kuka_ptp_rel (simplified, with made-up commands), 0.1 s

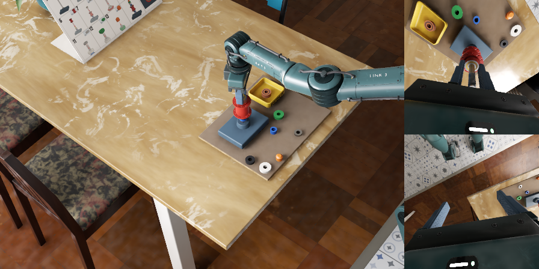R joints 95 7 -77 113 100 -100 108, 285 39 364, 0 0 -100, 0 100 0, 110. L joints 72 45 -72 41 78 -84 33, 569 478 169, 0 0 -100, -61 79 0, 31. Torso joints 466. Camera -449 1240 1573, 54 -32 -78, -60 -79 -9

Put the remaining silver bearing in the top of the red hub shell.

R: PTP_REL {A1 0.02, A2 -0.01, A3 0.01, A4 0.04, A5 0.01, A6 0.00, A7 0.05}
L: PTP_REL {A1 -0.19, A2 0.51, A3 0.06, A4 0.88, A5 0.04, A6 -0.04, A7 0.35}
L: GRIP(0.0)
